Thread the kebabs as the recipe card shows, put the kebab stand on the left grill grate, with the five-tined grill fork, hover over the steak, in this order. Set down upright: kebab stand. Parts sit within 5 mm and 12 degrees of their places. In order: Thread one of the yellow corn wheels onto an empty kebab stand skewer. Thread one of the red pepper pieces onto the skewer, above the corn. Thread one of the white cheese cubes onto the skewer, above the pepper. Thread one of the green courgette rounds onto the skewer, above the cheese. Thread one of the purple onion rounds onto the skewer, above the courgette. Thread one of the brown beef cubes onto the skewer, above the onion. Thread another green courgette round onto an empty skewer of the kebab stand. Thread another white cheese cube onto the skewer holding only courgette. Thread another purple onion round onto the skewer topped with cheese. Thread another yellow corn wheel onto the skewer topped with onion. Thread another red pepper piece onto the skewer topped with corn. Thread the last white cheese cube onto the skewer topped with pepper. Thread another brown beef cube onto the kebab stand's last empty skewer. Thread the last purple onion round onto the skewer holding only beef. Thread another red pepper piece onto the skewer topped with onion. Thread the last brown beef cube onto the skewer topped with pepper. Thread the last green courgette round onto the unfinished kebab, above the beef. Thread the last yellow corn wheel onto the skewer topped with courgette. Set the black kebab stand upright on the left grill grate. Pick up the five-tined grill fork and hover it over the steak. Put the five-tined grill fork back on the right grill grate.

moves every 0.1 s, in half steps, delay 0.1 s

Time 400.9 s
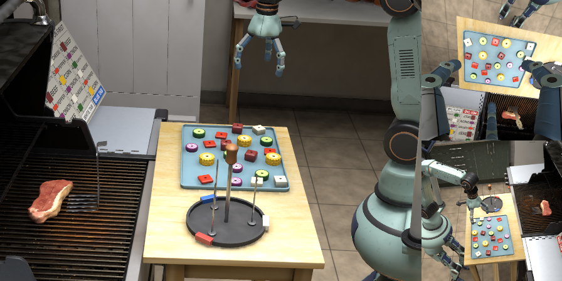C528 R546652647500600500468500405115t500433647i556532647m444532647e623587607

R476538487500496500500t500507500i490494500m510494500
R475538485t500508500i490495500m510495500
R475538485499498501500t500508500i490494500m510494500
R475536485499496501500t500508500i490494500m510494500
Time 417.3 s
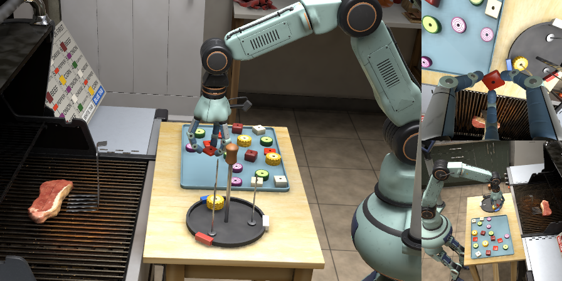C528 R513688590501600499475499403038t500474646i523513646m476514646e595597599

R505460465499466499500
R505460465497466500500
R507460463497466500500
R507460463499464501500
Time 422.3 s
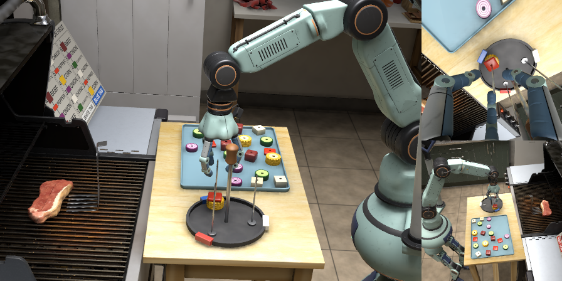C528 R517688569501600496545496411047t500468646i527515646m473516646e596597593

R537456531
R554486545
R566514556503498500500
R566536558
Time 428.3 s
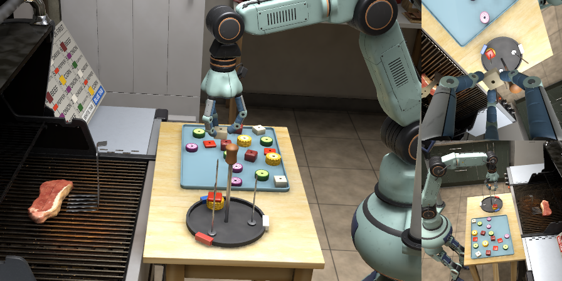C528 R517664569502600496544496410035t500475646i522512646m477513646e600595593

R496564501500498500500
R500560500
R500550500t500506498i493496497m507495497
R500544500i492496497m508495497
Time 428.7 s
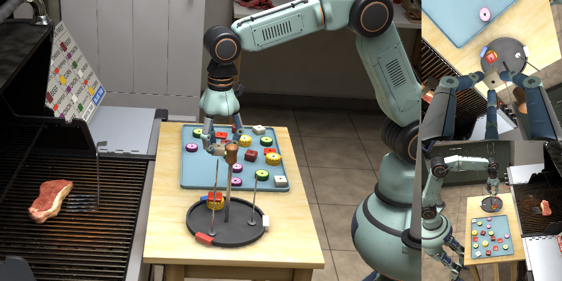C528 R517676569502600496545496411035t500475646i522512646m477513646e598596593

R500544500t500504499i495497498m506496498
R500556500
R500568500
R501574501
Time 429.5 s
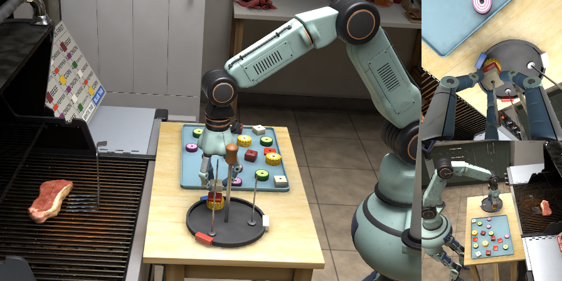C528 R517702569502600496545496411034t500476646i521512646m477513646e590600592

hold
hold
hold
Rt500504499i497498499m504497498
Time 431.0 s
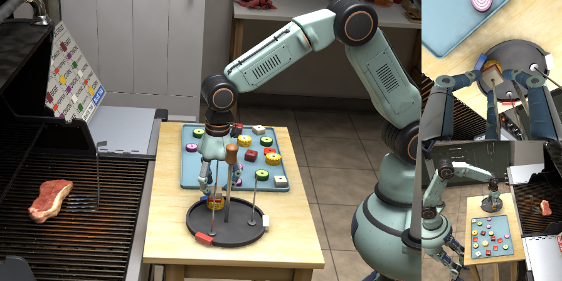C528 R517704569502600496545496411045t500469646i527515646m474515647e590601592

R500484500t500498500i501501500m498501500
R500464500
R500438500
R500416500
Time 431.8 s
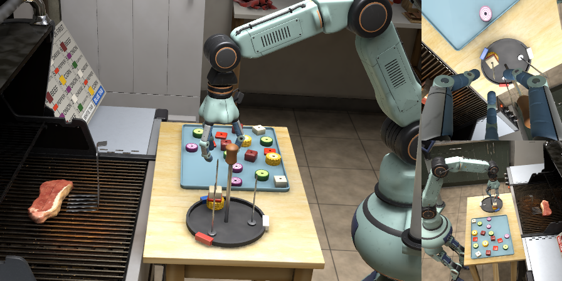C528 R516678571501600496545496411049t500467646i528516646m472516647e597596593

R491476575501502499500
R488500594
R487518603
R489530604501502501500
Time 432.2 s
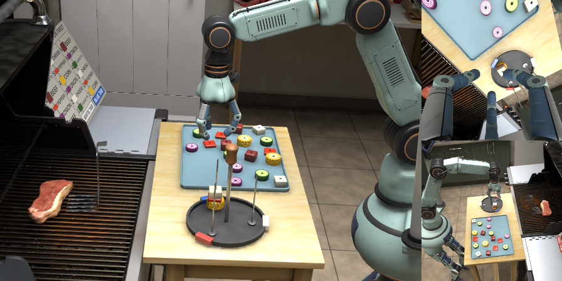C528 R514674588502600496544496410049t500467646i528516646m472516647e598596598

R490536603
R490538600
R490540600503500500500
R490540600504502502500
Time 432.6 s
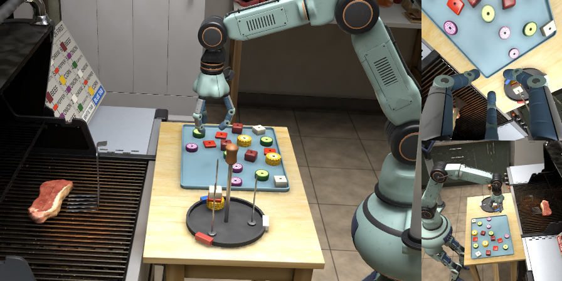C528 R512682611502600496543496410049t500467646i528516646m472516647e595598605

R492538599
R490538600
R489540602
R489540602504502502500
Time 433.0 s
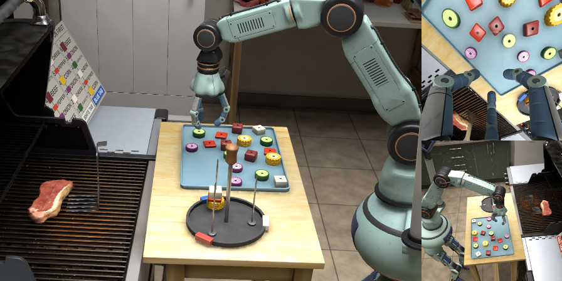C528 R509691633501600497542497409049t500467646i528516646m472516647e590602613

R490538600
R492538599
R490536595
R491534586503502500500
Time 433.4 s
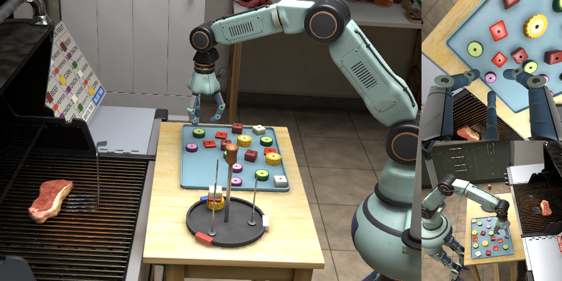C528 R507699656501600498542498409049t500467646i528516646m472516647e583610623

R493526565
R497516541
R499506520503500503500
hold
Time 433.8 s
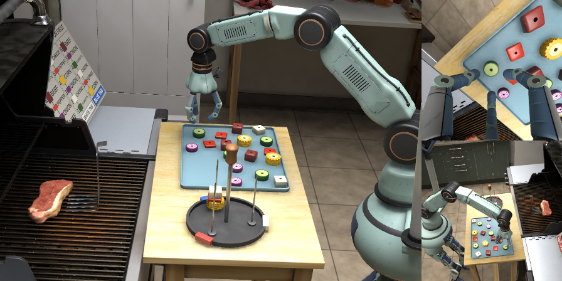C528 R505704668501600499541499409049t500467646i528516646m472516647e579618630

hold
hold
R499500499
hold
hold
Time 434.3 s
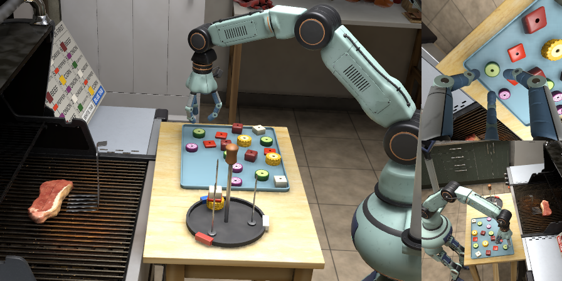C528 R505704668500600500541500409049t500467646i528516646m472516647e579617630

hold
R499514499
R499528499
R499544499
R499552499
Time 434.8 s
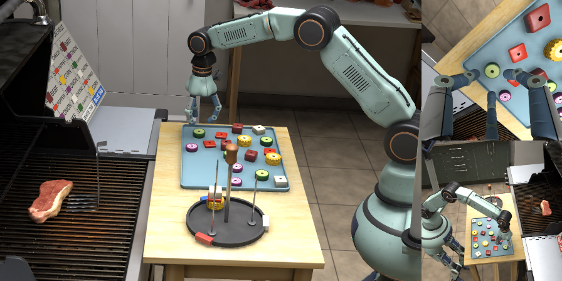C528 R505707668500600500541500409049t500467646i528516646m472516647e579618631

R500546500
R501532499
R500514500500500500500
R500504500
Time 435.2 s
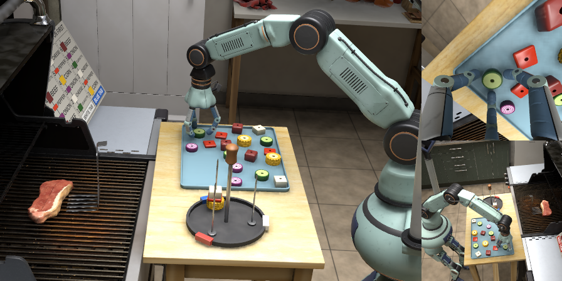C528 R505717668500600500541500409049t500467646i528516646m472516647e577621632

hold
hold
Rt500504500i496498500m504498500
hold
Rt500504500m504498500
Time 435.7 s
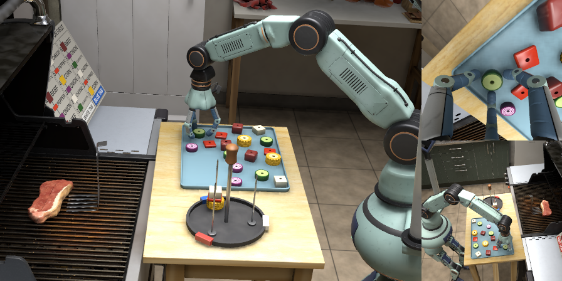C528 R505717668500600500541500409046t500469646i526515646m473515647e576622632

Rt500504500i496498500m504498500
Rt500504500i496498500m504498500
Rt500504500i496498500m504498500
Rt500499500i501500500m504497500
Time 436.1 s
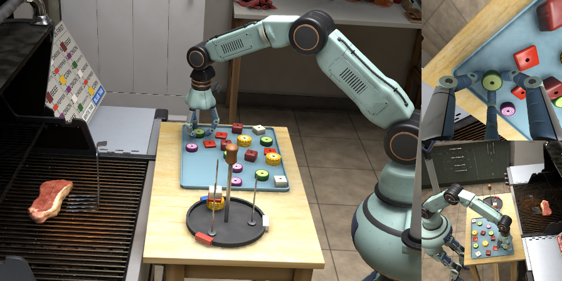C528 R505717668500600500541500409037t500473646i523514647m477513647e576622632

Rt500501500i498498499m503498499
Rt500505498i493496497m506496497
hold
R500498500t500506498
R500486500m505498498
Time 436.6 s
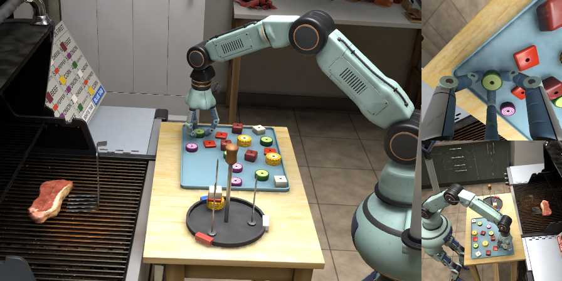C528 R505717668500600500541500409034t500474646i522513646m479511646e576622632

R500468500i494496498
R500442494m506498498
R502424484i494495498
R504426460
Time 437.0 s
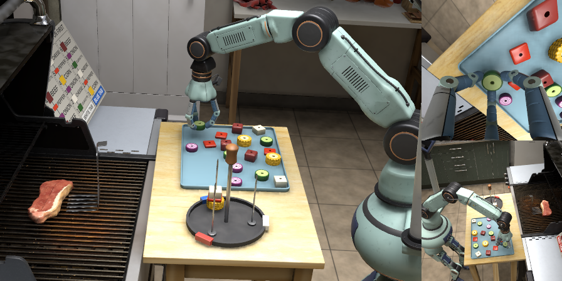C528 R505708667500600500541500409034t500475646i522513646m479512646e578619631

R506436434499500499500
R509450414
R510460405499498499500
R510466403
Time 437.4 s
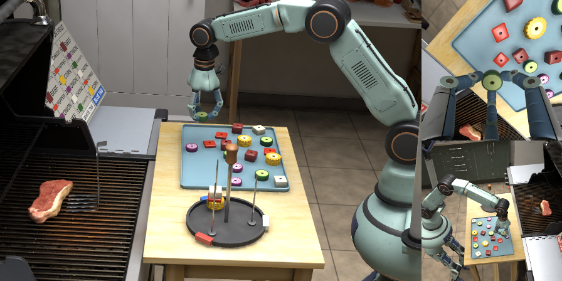C528 R507695652500600500541500409034t500475646i522513646m479512646e584610623

R508466401496498498500t500506498i492495496m507496497
R510466403i491494496m508496497
R510466403t500507498
R510464403
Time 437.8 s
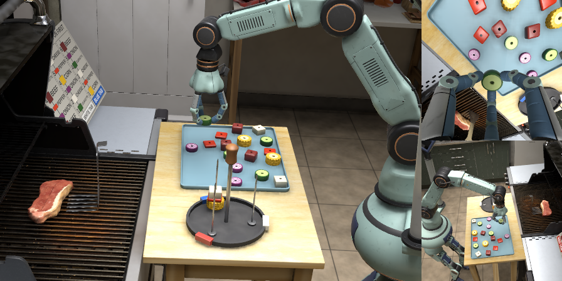C528 R509687630501600499542499409034t500475646i522513646m479512646e590602613

R510466403499498499500
R510468403t500505498i493495497m507497498
R510466403496500498500t500506498i492494497m508496497
R511468401i491494497
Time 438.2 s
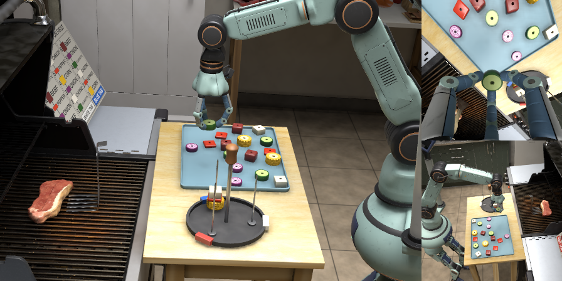C528 R512680608501600499543498410033t500475646i522513646m479512646e595598605

R514468401497498500500
R514470401t500507497i491494496
R514470401497498497500
R512474408
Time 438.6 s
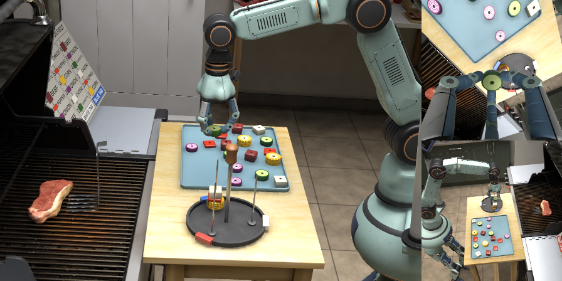C528 R515673586501600498544497410033t500475646i522512646m479512646e599595599

R509478417
R510482438497500500500t500505498i493495497m506497497
R507488461m505498498
R503494483t500504499i494496498
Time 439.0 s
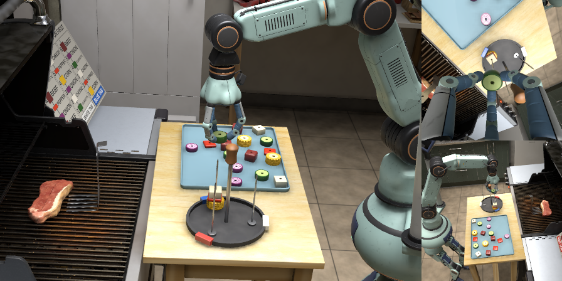C528 R518668570502600497544496410033t500475646i522512646m479512646e600595594

hold
hold
hold
hold
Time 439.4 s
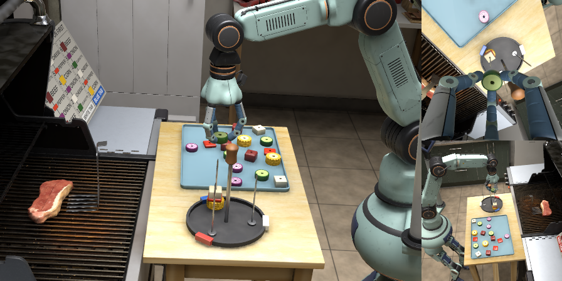C528 R518668569502600496544496410034t500474646i522513647m479512646e600595593

R499514501
R497532500
R497550500
R500558500
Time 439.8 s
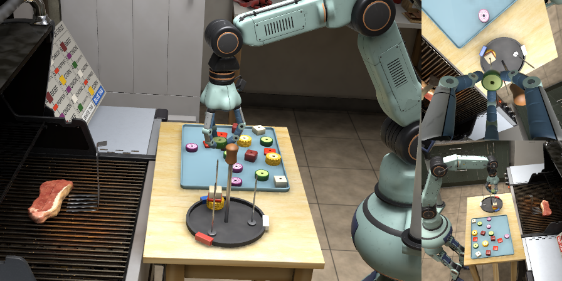C528 R517672569502600496544495410034t500474646i522513647m479512646e599595593

R500552500
R500542500t500506498i492495497m506498498
R500546500t500505498i493495497m504498499
R500558500
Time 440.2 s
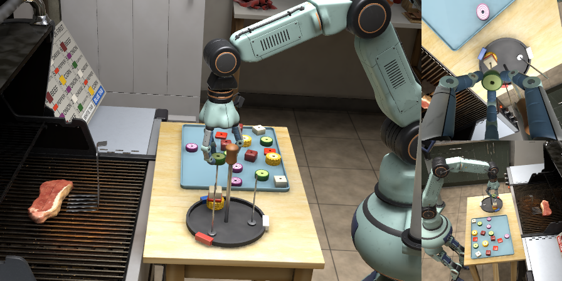C528 R517684569502600496544495410034t500475646i522513647m479512646e597596593

R500568500
R500572500m505498498
R500556500t500505498i493495497m506498498
R501538501t500506498i492494496m507497497
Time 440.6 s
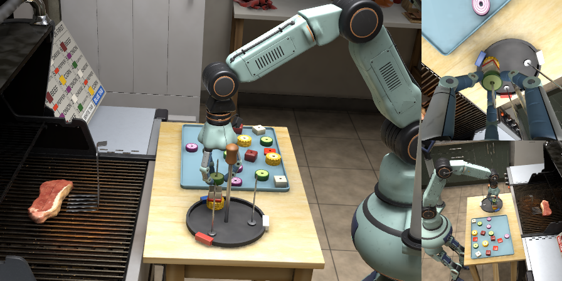C528 R517698569503600496544495410034t500475646i522513646m479512646e592599592

R501520501i491494496m508497497
hold
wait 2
Rt500503499i496497498m504498499
Rt500499500i499500500m500500501
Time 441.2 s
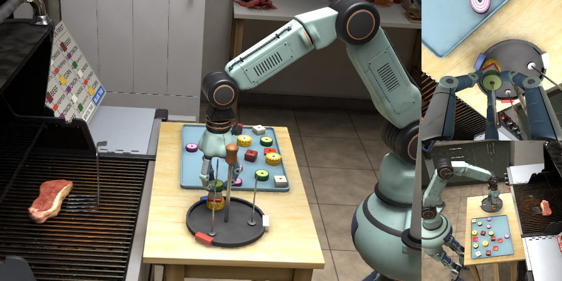C528 R517702569502600496544495410033t500475646i522513646m479512646e591600592

Rt500498500i502501500m498501500
Rt500496500i503502500m496502500
Rt500496500i504502500
hold
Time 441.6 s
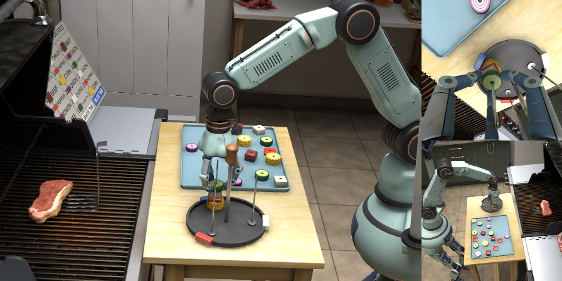C528 R517702569502600496544495410038t500472646i523514646m477513646e591600592

Rm497502500
hold
hold
Rt500499500i501500500m499501500
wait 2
R500486500
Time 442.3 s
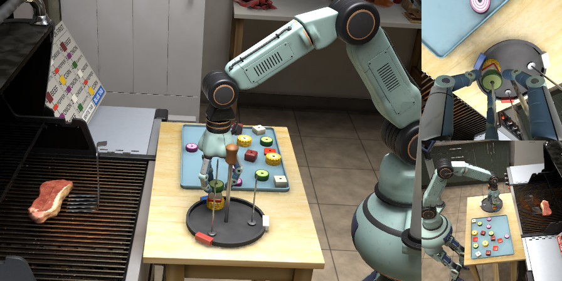C528 R517702569502600496544495410046t500469646i527515647m473515647e591600592

R500468500
R500446500
R500426500
R499416501
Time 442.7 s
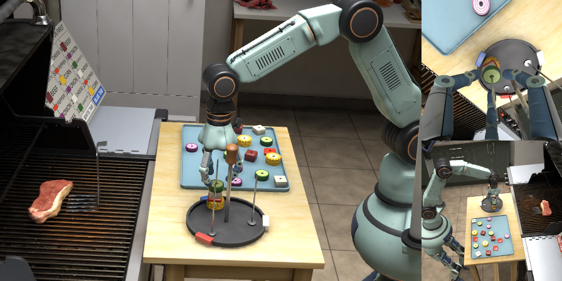C528 R517695569502600496544496410047t500468646i527515647m473516647e593599592

R500416506
R498440518
R498468532
R500500552
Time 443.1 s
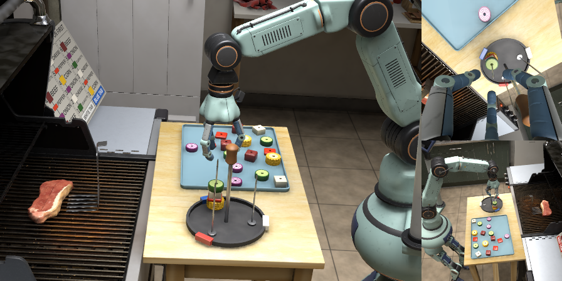C528 R517678571502600496544496410047t500468646i527515647m473516647e598596594

R507522568503502500500
R516536578
R526546580503502500500
R532552580504502502500
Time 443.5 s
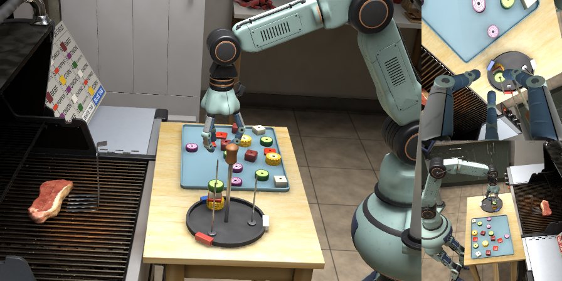C528 R518682585502600497543496410047t500468646i527515647m473516647e600595598

R535552577
R536552576501502501500
R536552576503502500500
R533548573504502502500
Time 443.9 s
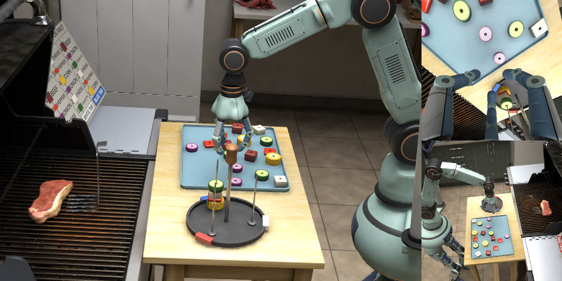C528 R526694602501600498542498409047t500468646i527515647m473516647e603593603

R529542563
R521532546
R515522530
R507510516
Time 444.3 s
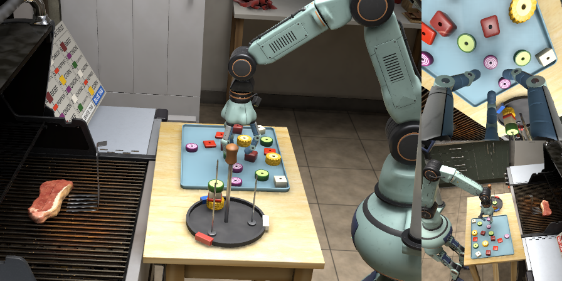C528 R532703616500600499541499409047t500468646i527515647m473516647e604593607

R503502503
hold
hold
hold
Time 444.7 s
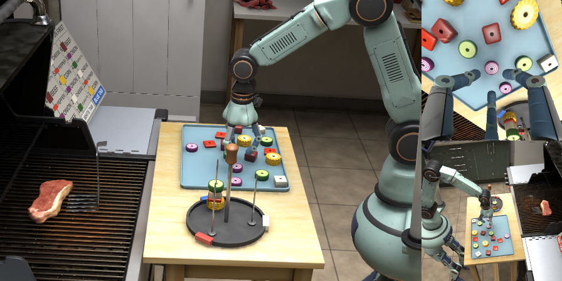C528 R533704618500600499541499409047t500468646i527515647m473516647e604593607

R500514500
R501530501
R501546501500502500500
R500554500
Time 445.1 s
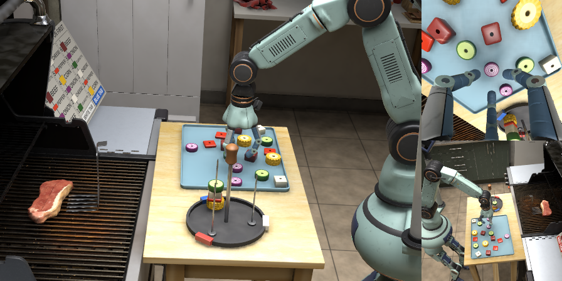C528 R533707618500600500541499409047t500468646i527515647m473516647e602594607

R500548500
R500532500
R500516500501500501500
hold
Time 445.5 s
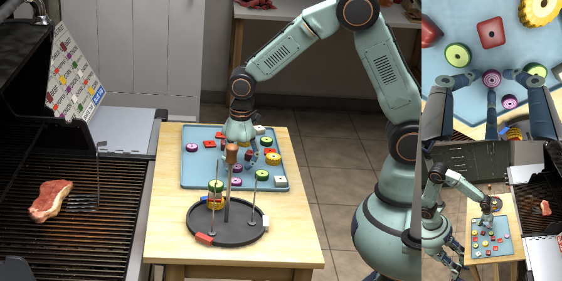C528 R533717618501600499541499409047t500468646i527515647m473516647e597597609

hold
hold
Rt500504500i495498500m504498500
hold
Rt500504500m504498500
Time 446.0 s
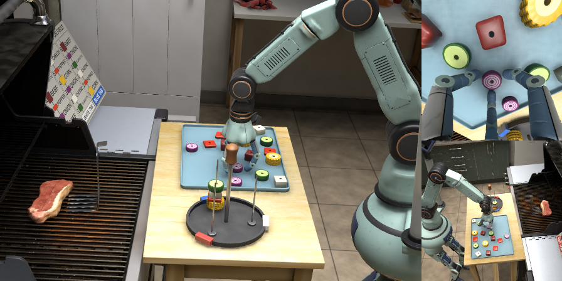C528 R533718618500600500541500409046t500469646i527515647m473515647e596597608

Rt500504500i496497500m504498500
Rt500504500i496497500m504498500
Rt500504500i496497500m504498500
Rt500499500i500499500m504497500
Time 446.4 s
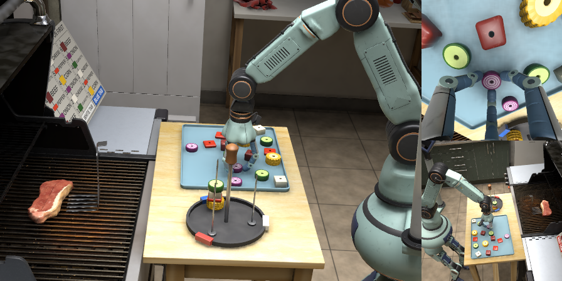C528 R533718618500600500541500409034t500474646i521512647m478513647e596597608

Rt500502499i496497498m504498498
Rt500506498i491495496m508496497
Ri492496496m506497497
R500492500t500506498
